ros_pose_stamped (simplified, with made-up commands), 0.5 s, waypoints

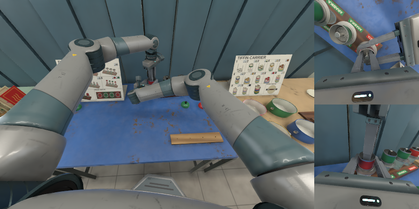R 779 121 125, 94 -23 -24, -24 -97 0, 57. L 774 119 129, 0 0 -100, -88 47 0, 20. Base. Head 7 49. Camera 135 11 600, 65 8 -76, 12 -99 0
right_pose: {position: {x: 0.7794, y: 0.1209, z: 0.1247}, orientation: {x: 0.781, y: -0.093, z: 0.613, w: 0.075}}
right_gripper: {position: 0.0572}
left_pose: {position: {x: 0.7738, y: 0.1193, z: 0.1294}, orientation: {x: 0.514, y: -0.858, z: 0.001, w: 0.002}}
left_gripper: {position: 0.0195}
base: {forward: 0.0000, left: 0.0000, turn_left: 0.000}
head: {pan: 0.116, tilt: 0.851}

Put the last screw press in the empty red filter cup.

right_pose: {position: {x: 0.7789, y: 0.1208, z: 0.1244}, orientation: {x: 0.781, y: -0.094, z: 0.613, w: 0.075}}
right_gripper: {position: 0.0488}
left_pose: {position: {x: 0.7749, y: 0.1193, z: 0.1297}, orientation: {x: 0.922, y: -0.386, z: -0.001, w: 0.002}}
